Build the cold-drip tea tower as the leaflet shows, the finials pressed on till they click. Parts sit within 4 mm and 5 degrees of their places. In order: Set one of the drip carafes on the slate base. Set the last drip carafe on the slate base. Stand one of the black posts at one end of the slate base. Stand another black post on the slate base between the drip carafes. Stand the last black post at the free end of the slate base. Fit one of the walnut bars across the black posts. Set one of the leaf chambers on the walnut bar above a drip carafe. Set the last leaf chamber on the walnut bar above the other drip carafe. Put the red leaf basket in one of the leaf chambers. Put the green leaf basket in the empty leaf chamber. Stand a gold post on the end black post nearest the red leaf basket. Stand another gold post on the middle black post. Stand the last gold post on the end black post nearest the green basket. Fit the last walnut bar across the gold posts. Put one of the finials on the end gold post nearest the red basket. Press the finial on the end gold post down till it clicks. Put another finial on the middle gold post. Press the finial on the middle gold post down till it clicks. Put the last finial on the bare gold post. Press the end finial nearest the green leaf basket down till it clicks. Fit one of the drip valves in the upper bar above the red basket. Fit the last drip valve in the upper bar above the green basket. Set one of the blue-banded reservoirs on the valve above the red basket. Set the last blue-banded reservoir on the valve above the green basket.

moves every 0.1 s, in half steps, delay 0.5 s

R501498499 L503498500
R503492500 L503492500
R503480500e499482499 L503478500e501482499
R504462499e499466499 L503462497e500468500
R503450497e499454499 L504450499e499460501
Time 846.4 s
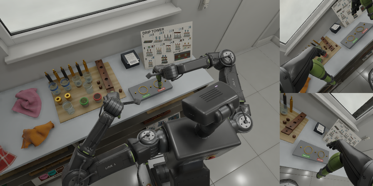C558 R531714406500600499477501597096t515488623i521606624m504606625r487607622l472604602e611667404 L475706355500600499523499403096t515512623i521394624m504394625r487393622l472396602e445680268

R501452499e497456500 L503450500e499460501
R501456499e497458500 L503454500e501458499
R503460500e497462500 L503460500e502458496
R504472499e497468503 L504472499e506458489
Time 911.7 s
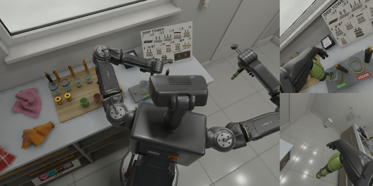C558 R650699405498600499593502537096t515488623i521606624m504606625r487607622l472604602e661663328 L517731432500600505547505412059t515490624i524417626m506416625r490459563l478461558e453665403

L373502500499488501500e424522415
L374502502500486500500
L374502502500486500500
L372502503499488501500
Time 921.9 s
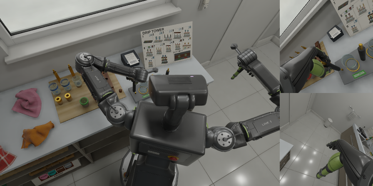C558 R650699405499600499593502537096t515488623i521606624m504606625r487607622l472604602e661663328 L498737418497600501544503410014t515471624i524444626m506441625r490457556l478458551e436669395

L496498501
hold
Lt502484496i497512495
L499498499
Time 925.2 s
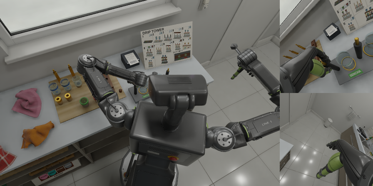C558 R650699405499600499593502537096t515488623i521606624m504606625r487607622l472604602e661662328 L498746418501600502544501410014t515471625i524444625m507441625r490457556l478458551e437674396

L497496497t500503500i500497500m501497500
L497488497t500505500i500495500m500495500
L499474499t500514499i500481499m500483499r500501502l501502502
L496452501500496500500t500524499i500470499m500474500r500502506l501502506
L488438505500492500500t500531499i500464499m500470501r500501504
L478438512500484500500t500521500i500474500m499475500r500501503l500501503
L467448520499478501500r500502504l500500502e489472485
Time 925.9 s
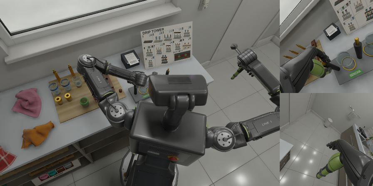C558 R650699405499600499593502537096t515488623i521606624m504606625r487607622l472604602e661662328 L498746417501600502544501410018t515473625i524442626m507440625r490457556l478458551e436674396

L458466528499472501500l500500502
L452484531500466500500m500498500l500500502
L449496533500464500500r500500502l500500502
L449504533499464501500
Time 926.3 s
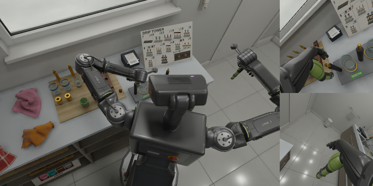C558 R650699405499600499593502537096t515488623i521606624m504606625r487607622l472604602e661662328 L497737418501600502546501411067t515496624i524413626m507415626r490459561l479461556e434670394

L449510533499464501500r500499501
L448516532501464501500r500499501
L448524532501464501500
L449528533500466500500e503508503
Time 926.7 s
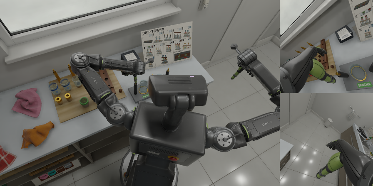C558 R650699405499600499593502537096t515488623i521606624m504606625r487607622l472604602e661663328 L488730425500600501566501425092t515507624i524400626m506400625r490461564l479461558e430667391

L449530533500466500500
L451528532501464501500
L449530530499464501500
L451530532500464500500
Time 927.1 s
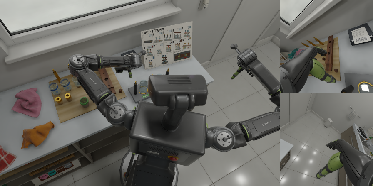C558 R650699405499600499593502537096t515488623i521606624m504606625r487607622l472604602e661663328 L478732432499600501582501443092t515507624i524400626m506400625r490460566l478461559e429669390

L451530532501464501500
L451530532501466501500
L449530533500466500500
L449528533500464500500
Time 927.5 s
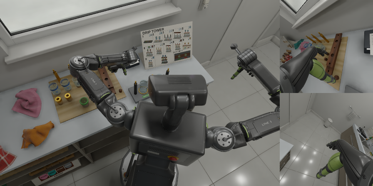C558 R650699405499600499593502537096t515488623i521606624m504606625r487607622l472604602e661663328 L467739439498600500594502466092t515507624i524400626m506400625r490460566l478461559e429671391

L451528532500464500500e526516522
L451528532501464501500e533514524
L452528531500466503500
L455526528499468501500
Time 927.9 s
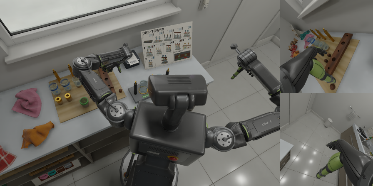C558 R650699405499600499593502537096t515488623i521606624m504606625r487607622l472604602e661663328 L455747448498600499600502495092t515507624i524400626m506400625r490460566l478461559e432676393

L461522522500474500500
L470518517503480500500
L484510509501488501500
hold
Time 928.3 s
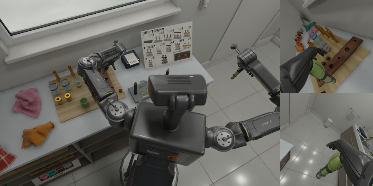C558 R650699405499600499593502537096t515488623i521606624m504606625r487607622l472604602e661663328 L444753455498600499597503522092t515507624i524400626m506400625r490460566l478461559e439680398

L499496499
hold
hold
L500518497503502500500t500495500i499505500m500505500
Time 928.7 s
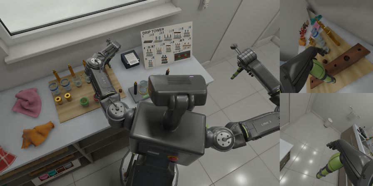C558 R650699405499600499593502537096t515488623i521606624m504606625r487607622l472604602e661663328 L437758460498600498592503540092t515507624i524400626m506400625r490460566l478461559e445685401

L501538499504502499500
L501548499t500495500m500505500
L501548499503500500500t500496500i500504500m500505500
L502540496t500495500i500504500m500505500
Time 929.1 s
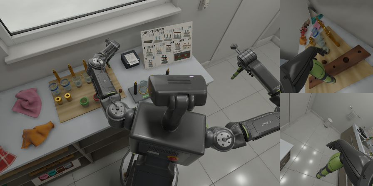C558 R650699405499600499593502537096t515488623i521606624m504606625r487607622l472604602e661663328 L436758461497600498591503540092t515507624i524400626m506400625r490460566l478461559e445685401

L500528497t500495500i500504500m500505500
L500516497t500495500i500504500m500505500
L500508497t500495500i500504500m500505500
Lt500496500i500504500m500505500
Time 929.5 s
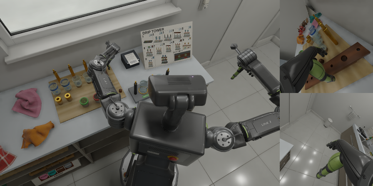C558 R650699405499600499593502537096t515488623i521606624m504606625r487607622l472604602e661663328 L437765461498600499592502540082t515502624i523405626m506404625r490460566l478461559e447689401

Lt500496500i500504500m500505500
Lt500496500i500504500m500505500
Lt500496500i500504500m500505500
Lt500496500i500504500m500505500
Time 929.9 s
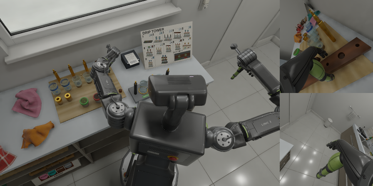C558 R650699405499600499593502537096t515488623i521606624m504606625r487607622l472604602e661663328 L437773461498600500592502539072t515496624i523409626m506410625r490460566l478461559e449693402

Lt500496500i500504500m500505500
Lt500496500i500505500m501500500
Lt500501500i500505500m500499500
Li500505500
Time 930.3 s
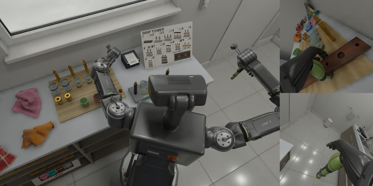C558 R650699405499600499593502537096t515488623i521606624m504606625r487607622l472604602e661663328 L437773461498600500592502539060t515491624i523415626m506417625r490460566l478461559e449694402

Lt500493499i500503499m500505499r500500499
Lt501482498i500505499m500509498r500500497l501500497
Lt502475496i499508498m500512497
Lt502477497i499509499r500500497
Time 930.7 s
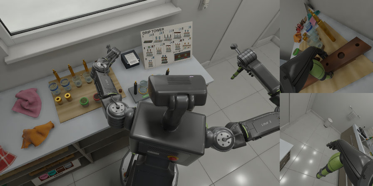C558 R650699405499600499593502537096t515488623i521606624m504606625r487607622l472604602e661663328 L437773461498600500592502539054t515488625i523420626m506419626r490460566l478461559e449694402

Li499511499m499512498r500500497l501500498
Ll500500498
Lt501478496r500500497l500500498
Lm500512497r500500497l500500498
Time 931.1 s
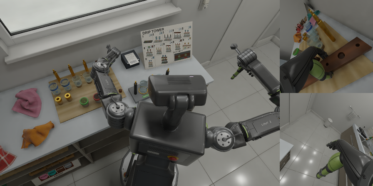C558 R650699405499600499593502537096t515488623i521606624m504606625r487607622l472604602e661663328 L437773461498600500592502539052t515487624i524421625m506421625r490460564l479461558e449694402

L500496494
Lr500499497l500499498
L500496497
hold
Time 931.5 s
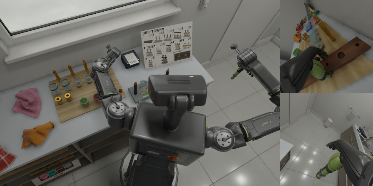C558 R650699405499600499593502537096t515488623i521606624m504606625r487607622l472604602e661663328 L437773461498600500592502539051t515487624i523421625m506421625r490460561l479461555e449694402

Lr499499499l500499499
L502490496
L504478496500502500500
L512462495500506500500r500499499l500499499
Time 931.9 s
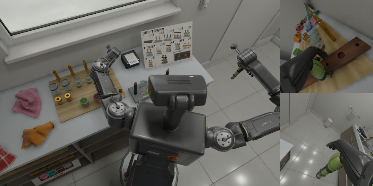C558 R650699405499600499593502537096t515488623i521606624m504606625r487607622l472604602e661663328 L437773460498600500592502539051t515487624i523421625m506421625r491459558l479460553e448693401

L525446488500512500500e478462496
L542438483500520500500e472452490
L557434480500528500500e474452489
L569436475500534500500e479460492
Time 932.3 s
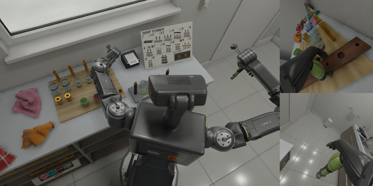C558 R650699405499600499593502537096t515488623i521606624m504606625r487607622l472604602e661663328 L437772460498600500592502539051t515487624i523421625m506421625r490458557l478459552e448693401

L573436473501536499500e483464494
L575442475500538500500e492468494
L575448475500536500500e499474499
L576452473500536500500e503476500
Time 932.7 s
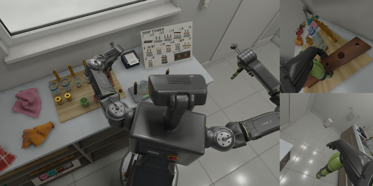C558 R649699405499600499593501537096t515488623i521606624m504606625r487607622l472604602e661663328 L444761458498600500596502528051t515487624i523421625m506421625r490458556l478458551e443685400

L575454475499536499500e508474503
L573458473499538499500e514476506
L575456475501538499500
L575458475500536500500
